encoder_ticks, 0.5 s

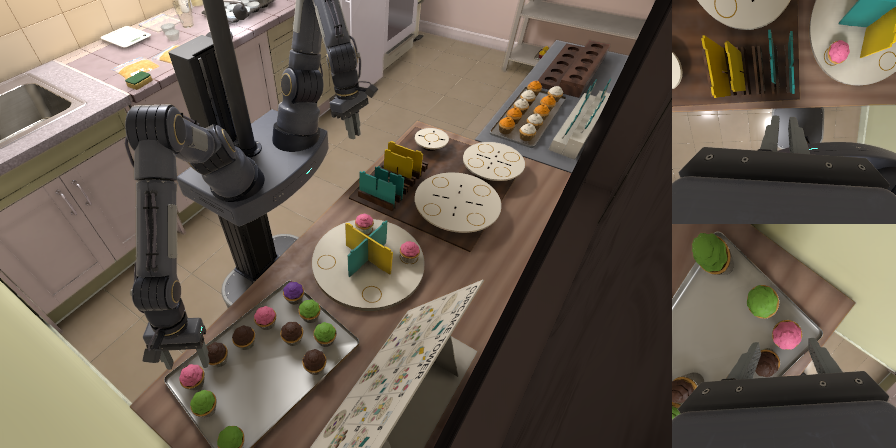R joints 35 32 -24 83 1 41 -2, 371 -622 96, 10 -13 -99, -79 -61 0, 69. L joints -21 -1 7 132 -27 52 37, 306 138 223, 18 -3 -98, -12 -99 0, 13. Torso joints 589. Base. Camera 920 -751 988, -42 53 -73, 81 58 -4
2443,2411,1773,2996,2064,2515,2022,69,1805,2039,2124,3547,1737,2635,2468,13,589,0,0,2048

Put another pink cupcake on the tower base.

2458,2425,1777,2977,2071,2517,2015,69,1805,2040,2124,3547,1737,2635,2468,13,589,0,0,2048
